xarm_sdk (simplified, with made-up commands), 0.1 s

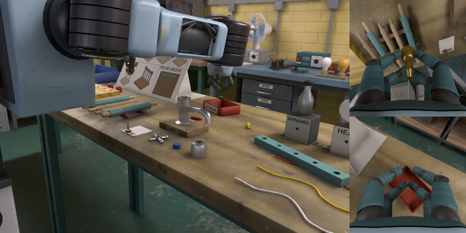R 701 20 960, 58 33 -74, 50 -87 0, 19, tips 18 -18 131, 19 18 131, -19 9 132, -19 -8 131. L 402 204 1026, 0 0 -100, -36 -93 0, 21, tips 19 19 131, 19 -18 130, -19 -6 127, -19 6 127. Base. Camera -170 -652 1174, 65 69 -30, 73 -68 1
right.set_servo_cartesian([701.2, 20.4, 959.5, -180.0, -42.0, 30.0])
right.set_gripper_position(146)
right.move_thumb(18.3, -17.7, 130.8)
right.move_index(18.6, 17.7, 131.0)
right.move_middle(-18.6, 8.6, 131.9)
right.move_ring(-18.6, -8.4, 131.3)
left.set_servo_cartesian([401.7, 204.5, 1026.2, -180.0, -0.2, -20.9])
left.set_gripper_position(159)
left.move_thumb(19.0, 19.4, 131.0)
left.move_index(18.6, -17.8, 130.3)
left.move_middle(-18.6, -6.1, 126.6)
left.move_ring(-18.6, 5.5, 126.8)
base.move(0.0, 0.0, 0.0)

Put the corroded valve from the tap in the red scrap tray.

right.set_servo_cartesian([699.5, 14.9, 936.9, -180.0, -42.0, 30.0])
right.set_gripper_position(149)
right.move_thumb(18.3, -17.9, 130.9)
right.move_index(18.6, 18.1, 131.1)
right.move_middle(-18.6, 1.0, 128.8)
right.move_ring(-18.6, -0.7, 127.9)
left.set_servo_cartesian([401.9, 204.4, 1026.5, -180.0, -0.2, -20.9])
left.set_gripper_position(47)
left.move_thumb(19.0, 4.4, 126.0)
left.move_index(18.6, 5.3, 119.3)
left.move_middle(-18.6, 2.0, 122.7)
left.move_ring(-18.6, -3.3, 122.0)
